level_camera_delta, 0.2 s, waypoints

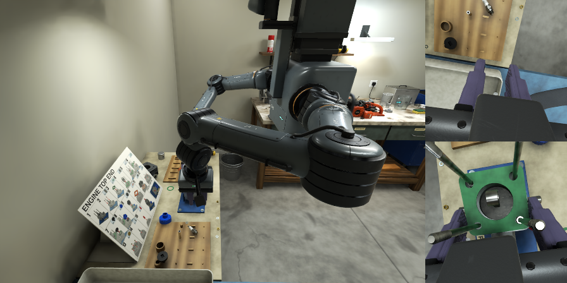R -98 646 856, 0 81 -58, -100 0 -1, 81. L -45 469 504, 0 97 26, 100 0 -1, 30. Base. Camera 772, 0 46 89, 100 0 0

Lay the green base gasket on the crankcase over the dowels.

R498504502502504500497 L501500500 B500500500
